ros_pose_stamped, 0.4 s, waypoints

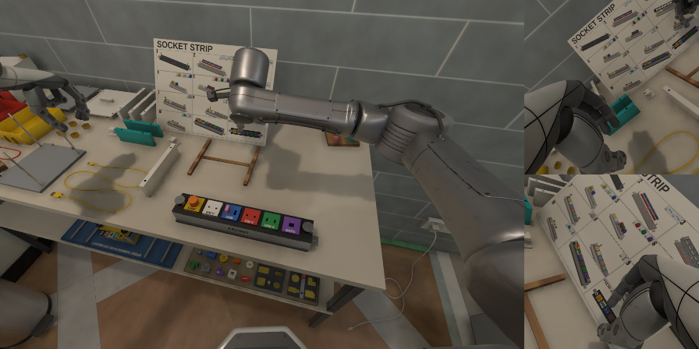R 703 56 959, 1 0 -100, 97 26 1, 15, tips 15 29 134, 17 72 135, 7 47 80, -11 43 72. L 599 447 1053, 0 0 -100, -94 35 0, 33, tips 15 -26 134, 26 -76 135, 7 -75 135, -11 -43 71. Base. Camera 134 0 1370, 66 -2 -75, -3 -100 0
right_pose: {position: {x: 0.7028, y: 0.0558, z: 0.9595}, orientation: {x: 0.609, y: 0.793, z: 0.004, w: 0.003}}
right_gripper: {position: 0.0147}
right_thumb: {thumb_x: 0.0150, thumb_y: 0.0289, thumb_z: 0.1340}
right_index: {index_x: 0.0166, index_y: 0.0721, index_z: 0.1354}
right_middle: {middle_x: 0.0071, middle_y: 0.0474, middle_z: 0.0804}
right_ring: {ring_x: -0.0111, ring_y: 0.0432, ring_z: 0.0717}
left_pose: {position: {x: 0.5993, y: 0.4471, z: 1.0528}, orientation: {x: -0.572, y: 0.821, z: 0.000, w: 0.001}}
left_gripper: {position: 0.0330}
left_thumb: {thumb_x: 0.0146, thumb_y: -0.0264, thumb_z: 0.1340}
left_index: {index_x: 0.0258, index_y: -0.0757, index_z: 0.1349}
left_middle: {middle_x: 0.0071, middle_y: -0.0755, middle_z: 0.1350}
left_ring: {ring_x: -0.0107, ring_y: -0.0432, ring_z: 0.0709}
base: {forward: 0.0000, left: 0.0000, turn_left: 0.000}

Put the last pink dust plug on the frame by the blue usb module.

right_pose: {position: {x: 0.7145, y: -0.0896, z: 0.9592}, orientation: {x: 0.400, y: 0.917, z: 0.000, w: 0.002}}
right_gripper: {position: 0.0143}
right_thumb: {thumb_x: 0.0153, thumb_y: 0.0288, thumb_z: 0.1340}
right_index: {index_x: 0.0164, index_y: 0.0724, index_z: 0.1354}
right_middle: {middle_x: 0.0070, middle_y: 0.0468, middle_z: 0.0797}
right_ring: {ring_x: -0.0111, ring_y: 0.0432, ring_z: 0.0718}
left_pose: {position: {x: 0.5992, y: 0.4478, z: 1.0526}, orientation: {x: -0.572, y: 0.820, z: 0.000, w: 0.001}}
left_gripper: {position: 0.0322}
left_thumb: {thumb_x: 0.0149, thumb_y: -0.0261, thumb_z: 0.1340}
left_index: {index_x: 0.0258, index_y: -0.0756, index_z: 0.1349}
left_middle: {middle_x: 0.0071, middle_y: -0.0756, middle_z: 0.1348}
left_ring: {ring_x: -0.0107, ring_y: -0.0437, ring_z: 0.0704}
base: {forward: -0.0002, left: 0.0000, turn_left: 0.000}
